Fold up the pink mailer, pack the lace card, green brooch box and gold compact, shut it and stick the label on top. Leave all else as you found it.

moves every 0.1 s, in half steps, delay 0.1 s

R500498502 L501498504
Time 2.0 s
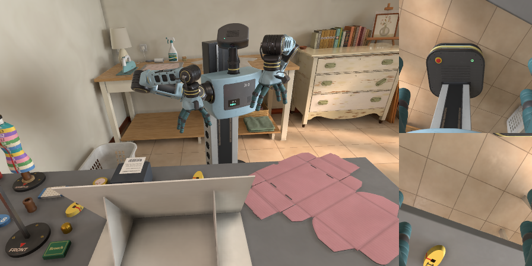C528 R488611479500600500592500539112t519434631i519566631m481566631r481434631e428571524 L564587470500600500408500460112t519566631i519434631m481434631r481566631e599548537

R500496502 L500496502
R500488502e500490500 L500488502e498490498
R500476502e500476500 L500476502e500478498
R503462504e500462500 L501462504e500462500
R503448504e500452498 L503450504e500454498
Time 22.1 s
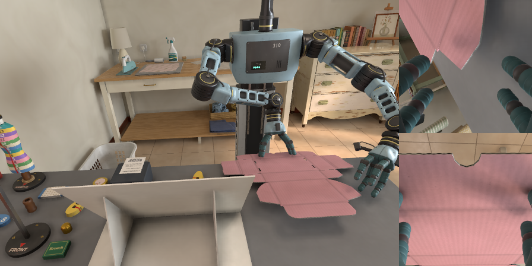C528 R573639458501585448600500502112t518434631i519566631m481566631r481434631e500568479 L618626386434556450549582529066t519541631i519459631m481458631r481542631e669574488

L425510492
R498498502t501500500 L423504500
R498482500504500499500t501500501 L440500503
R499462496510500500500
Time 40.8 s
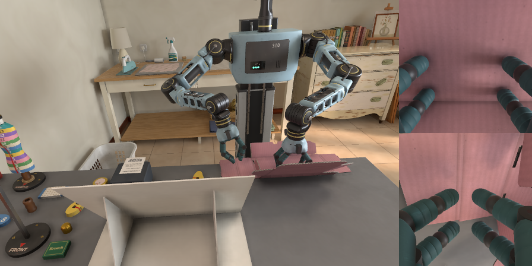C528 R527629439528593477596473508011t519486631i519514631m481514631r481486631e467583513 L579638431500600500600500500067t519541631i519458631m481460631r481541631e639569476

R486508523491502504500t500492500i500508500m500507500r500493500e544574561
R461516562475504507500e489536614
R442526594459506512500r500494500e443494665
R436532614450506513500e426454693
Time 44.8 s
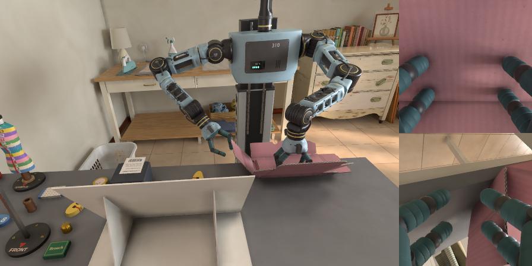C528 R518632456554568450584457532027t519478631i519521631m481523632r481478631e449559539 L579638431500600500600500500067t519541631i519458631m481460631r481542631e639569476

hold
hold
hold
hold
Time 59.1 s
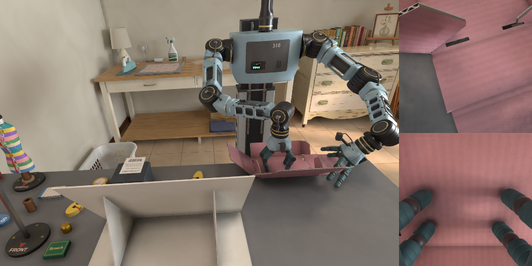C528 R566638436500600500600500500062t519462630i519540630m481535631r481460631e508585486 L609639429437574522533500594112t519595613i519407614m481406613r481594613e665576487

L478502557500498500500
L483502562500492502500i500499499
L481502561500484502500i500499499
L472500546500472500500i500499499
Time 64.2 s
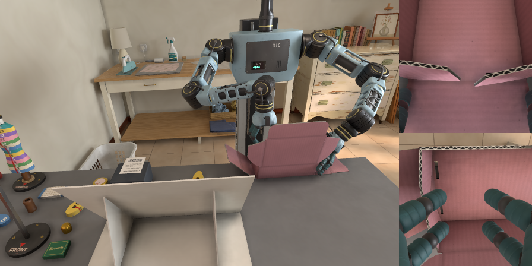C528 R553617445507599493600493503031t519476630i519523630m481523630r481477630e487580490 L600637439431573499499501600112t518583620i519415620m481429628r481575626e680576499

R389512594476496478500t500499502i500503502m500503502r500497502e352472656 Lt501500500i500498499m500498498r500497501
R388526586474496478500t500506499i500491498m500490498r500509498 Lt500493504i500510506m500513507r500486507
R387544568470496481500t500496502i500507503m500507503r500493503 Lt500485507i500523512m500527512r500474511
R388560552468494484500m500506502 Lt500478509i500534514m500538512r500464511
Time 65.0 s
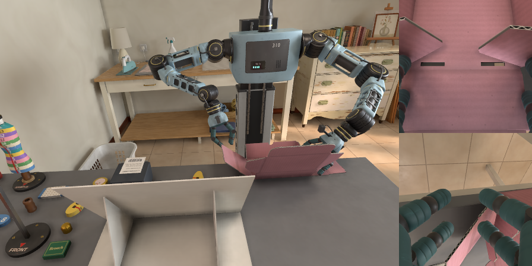C528 R516630465531586460595473514025t519479631i519521631m481521631r481479631e448551537 L600636439431572500500500600105t518563629i519442632m481436630r481565629e680576499

R479540455462488481500 Lt500507497i500491497m500496498r500503499
R501526427470488481500 Lt500507497i500491496m500493497r500506498
R511502417488490482500 Lt500512495i500487494m500490496r500508497
R520478421509490482500 Lt500508497i500490495m500490496r500508497
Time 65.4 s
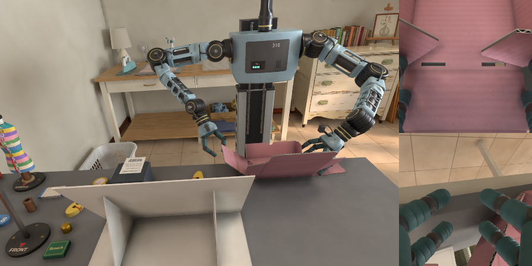C528 R512636460541575448591467525026t519479631i519521631m481521631r481479631e448553537 L599637439431572500500500600112t518569628i519436630m481435629r481567628e680576499

R535456428525488481500 Lt500505498i500492496m500490496r500506497
R553442435539488479500 Lr500505498
R570434440545488481500e532562421 Lt500503499i500494498m500493497r500505497
R583432446551492488500 Lt500502499i500496498m500494497r500504498
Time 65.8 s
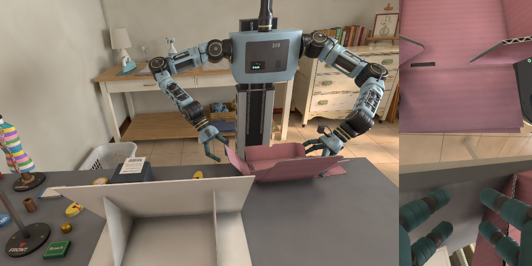C528 R516632448551575457586457526026t519479631i519521631m481521631r481479631e451562531 L599637439431572499500501600112t518577624i519425625m481425625r481575625e680576499

R591436452551496499500 Lm500495497
R595444464549502511500
R583456478540504517500 Lm500498499
R557472487m500501500
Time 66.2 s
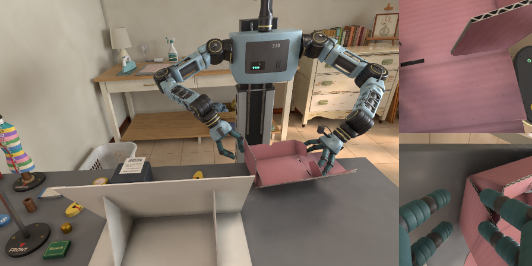C528 R529622440555581481584447515026t519478631i519521631m481521631r481479631e459571515 L599638439431572499500501600112t518579623i519421623m481419622r481578623e680576499

Lm500501501
hold
R504500501500500502500i500503501m500503500 Lm500504503
R502502502 Li500501501
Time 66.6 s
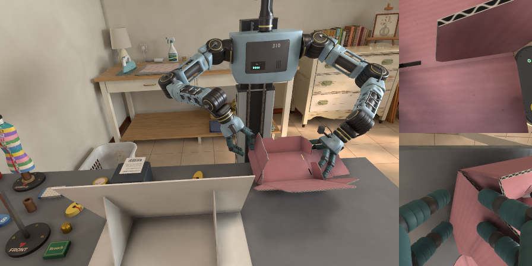C528 R536618439549586489587451509024t519478631i519519630m481519631r481479631e464573507 L599638439431572499500501600112t518579623i519421623m481417620r481579623e680576499

Ri500504501m500504501 Lm500505504
Rm500504501 Lm500506504
Ri500504501m500504501 Lm500507505
Ri500504501m500504501 Lm500508504
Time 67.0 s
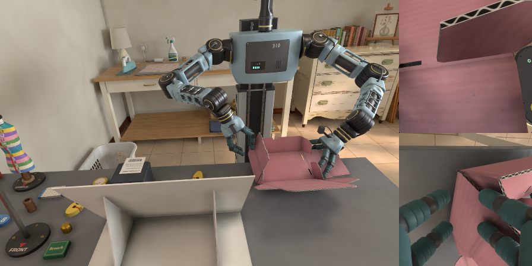C528 R536618439549587489587452509025t519478631i519520631m481520630r481479631e464573507 L599638439431572499500501600112t518579623i519421623m481417621r481579623e680576499

Ri500504501m500504501
Ri500504501m500504501 Lm500509505
Ri500504501
Ri500504501m500504501 Lm500509505
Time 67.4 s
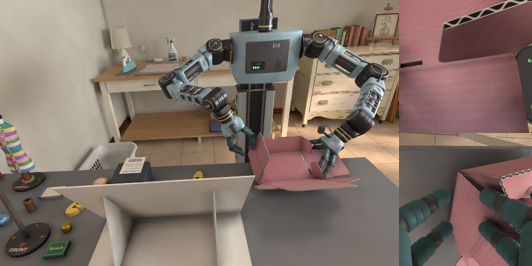C528 R536618439549587489587452509026t519479631i519521631m481521631r481479631e464573507 L599638439431572499500501600112t518579623i519421623m481418621r481579623e680576499

Li500500499m500510505
Rm500503501
Lm500511506
Li500499500
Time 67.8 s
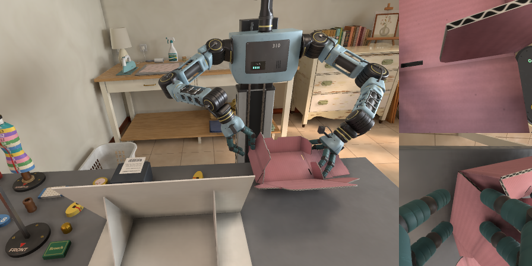C528 R536618439549587489587452509027t519478631i519521631m481522631r481479631e464573507 L599638439431572499500501600112t518579623i519422623m481419622r481579623e680576499

Rm500502501 Lm500511506
R497508505
R488520514500498500500 Lm500512506
R480532524498496500500m500501501
R473538529m500501500 Lm500512506
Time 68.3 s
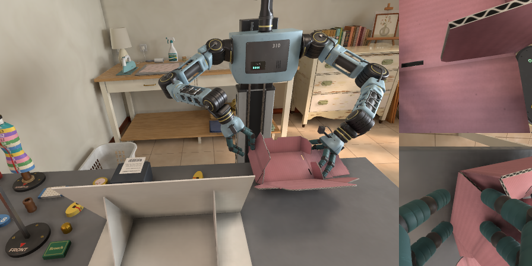C528 R536619439549586489587452509028t519479631i519522631m481523632r481479631e464573507 L599638439431572499500501600112t518579623i519421623m481419622r481579623e680576499

R467538531493496497500 Lm500512506
R460536526487494494500i500499500m500501500
R455532519478494490500i500498499m500501500
R450528513469494487500i500497499
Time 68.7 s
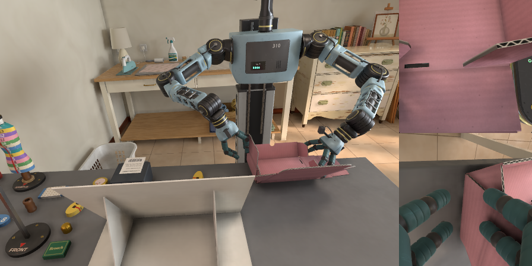C528 R531625443550586488586451513029t519479631i519524632m481522632r481479631e460573513 L600638439431572499500501600112t518579623i519421623m481422623r481579623e680576499

R449526508463496487500m500500499
R448524506457498490500m500499500
R450522507456500494500 Lm500508504
R451522509455502500500m500499500
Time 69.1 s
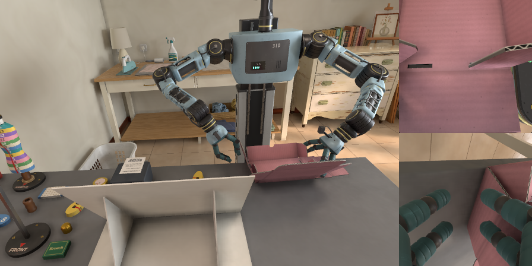C528 R522630445558577472582448526027t519479631i519522631m481522631r481479631e454568526 L599638439431572499500501600112t518579623i519421623m481423624r481579623e680576499

R451522511456506506500 Lm500507504
R448522516457510512500
R454518517464512515500 Lm500506504
R470510514476508511500 Lm500506503
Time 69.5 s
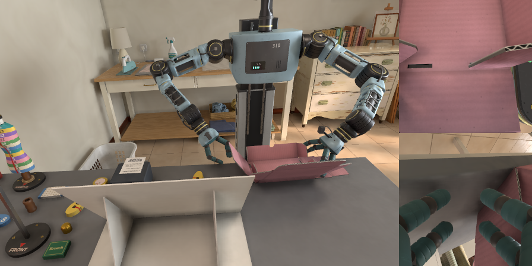C528 R515633445555570455583457534027t519478631i519522631m481522631r481479631e451563531 L599638439431572499500501600112t518579623i519421623m481423624r481579623e680576499

hold
Lm500506503
Lm500505503
hold
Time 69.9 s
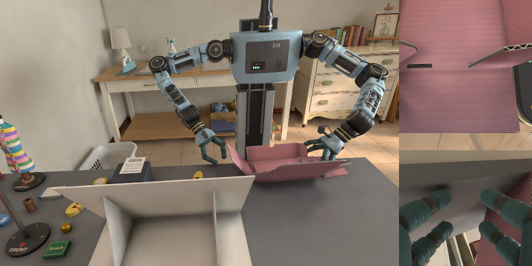C528 R511634447550567446586464535025t518480631i519522631m481522631r481479631e450560534 L599638439431572499500501600112t518579623i519421623m481423624r481579623e680576499

R501500504502500500500t500495500i500503500m500503500r500496500 Lt500503498i500498498m500502501r500503498
R507486525517502503500t500481500i500515500m500515500r500485500 Lt500516489i500485489m500486491r500516489
R516468554536504506500t501470499i500521500m500521500r500479500 Li500485490m500483489
R535452569551506511500t501470498 Lm500482487
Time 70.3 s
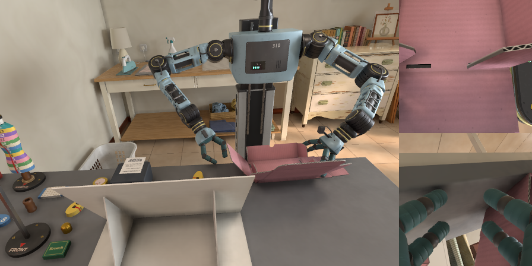C528 R512634449550570449587463534041t518471631i519528631m481528631r481472631e450559534 L599638439431572499500501600112t518588618i519414619m481417621r481586619e680576499

R553442567556508516500t501486499 Lm500487489
R578438548555510522500t500501501 Lm500496496
R597436527553510531500t500507501e538592411 Lm500501501
R605440497547510534500t499507501
